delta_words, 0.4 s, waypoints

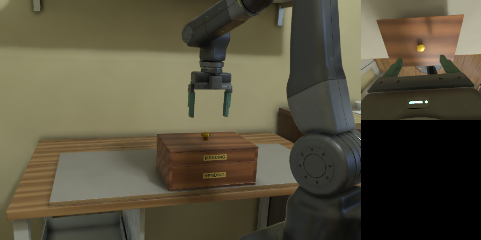R 93 200 994, -1 100 0, 95 0 30, 99. Base. Camera 421, 1 22 98, 100 -4 0

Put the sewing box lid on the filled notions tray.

R right 15 up 53 near 56 tipaway 0 open 11 B500500500
